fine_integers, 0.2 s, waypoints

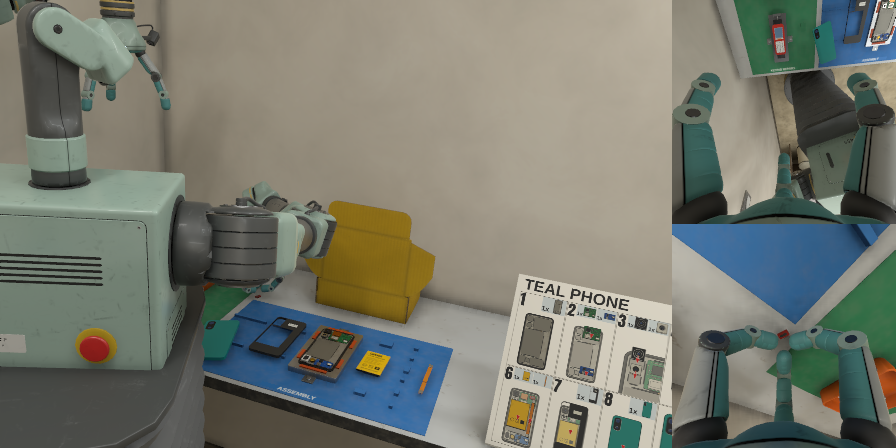R 638 -215 17, 0 0 -100, 27 96 0, 15, tips 0 -16 132, 13 8 132, -13 8 132. L 466 47 495, 0 0 -100, 0 -100 0, 142, tips 0 82 147, 71 -41 147, -71 -41 147. Base. Camera -669 -278 666, 94 -9 -33, -7 -100 7
63828,-21494,1693,-4273,-31110,-20,1471,0,-1591,13247,1303,769,13236,-1293,762,13226,46584,4663,49456,-31401,-14,32,14210,0,8201,14657,7110,-4104,14653,-7109,-4104,14653,0,0,0

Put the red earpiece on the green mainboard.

63786,-21465,1317,-4272,-31109,-19,1987,0,-1785,13237,1568,946,13206,-1588,907,13221,46537,4641,49463,-31408,-14,16,14210,0,8202,14656,7110,-4104,14653,-7109,-4104,14653,-9,-22,-1
